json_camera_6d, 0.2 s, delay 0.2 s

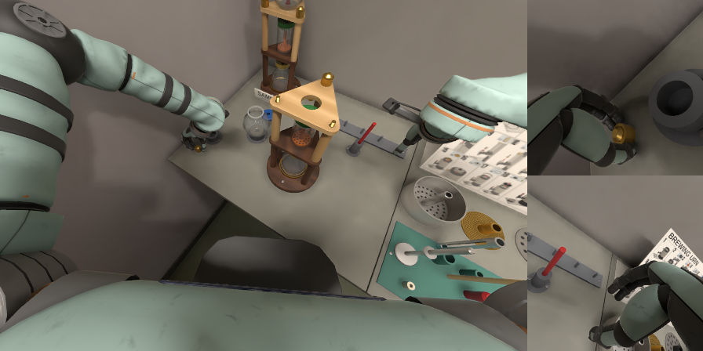R 337 -72 418, 1 44 90, 80 -54 26, 45, tips 13 11 104, 20 68 106, 6 69 106. L -239 -100 636, -5 58 82, 95 28 -14, 27, tips 13 -20 104, 20 -59 105, 5 -59 105. Base. Head 4 55. Camera 1321, -1 -43 -90
{"right": {"position": [0.337, -0.072, 0.418], "rotation": [-0.595, -0.721, 0.355, 0.803, -0.538, 0.256], "gripper": 0.045, "thumb": [0.013, 0.011, 0.104], "index": [0.020, 0.068, 0.106], "middle": [0.006, 0.069, 0.106]}, "left": {"position": [-0.239, -0.100, 0.636], "rotation": [0.309, -0.768, 0.561, 0.950, 0.278, -0.144], "gripper": 0.027, "thumb": [0.013, -0.020, 0.104], "index": [0.020, -0.059, 0.105], "middle": [0.005, -0.059, 0.105]}, "base": [0.000, 0.000, 0.000], "head": [0.066, 0.966]}

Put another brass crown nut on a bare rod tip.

{"right": {"position": [0.336, -0.073, 0.418], "rotation": [-0.595, -0.721, 0.355, 0.803, -0.538, 0.256], "gripper": 0.045, "thumb": [0.012, 0.011, 0.104], "index": [0.020, 0.069, 0.106], "middle": [0.006, 0.069, 0.106]}, "left": {"position": [-0.239, -0.100, 0.636], "rotation": [0.309, -0.768, 0.561, 0.950, 0.277, -0.145], "gripper": 0.016, "thumb": [0.013, -0.026, 0.104], "index": [0.020, -0.053, 0.105], "middle": [0.005, -0.053, 0.105]}, "base": [0.000, 0.000, 0.000], "head": [0.066, 0.966]}
